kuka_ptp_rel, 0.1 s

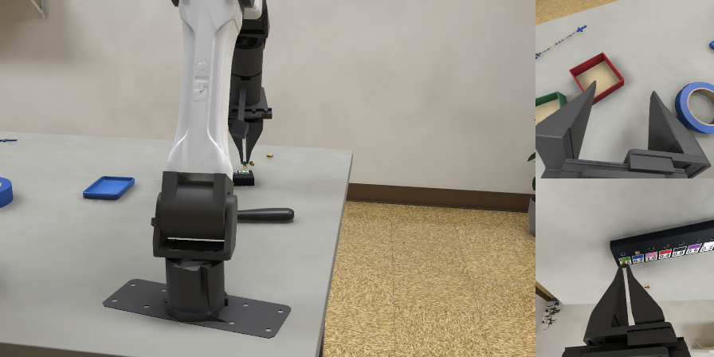R joints 14 27 88 45 86 -12, 478 -195 869, 31 15 -94, -44 90 0, 6. L joints -52 -40 157 38 39 111, 291 339 940, 77 -27 -57, -42 -90 -14, 75. Camera -505 -576 1167, 90 31 -30, 33 -94 1

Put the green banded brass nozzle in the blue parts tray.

R: PTP_REL {A1 0.00, A2 -0.09, A3 -0.22, A4 0.46, A5 0.00, A6 0.00}
